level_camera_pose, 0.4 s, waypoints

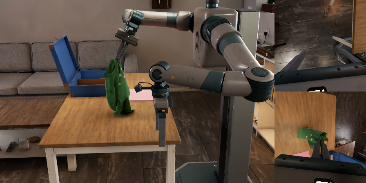R -122 372 1683, -44 90 1, -88 -43 19, 5. L 79 546 1084, 0 100 0, -2 0 100, 128. Base. Camera 701, -1 32 95, 100 2 0
R470593671456590501412457519005 L520636521500600500498500600128 B500500500

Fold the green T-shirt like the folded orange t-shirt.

R474576674443582499418443499004 L520637521500600500498500600128
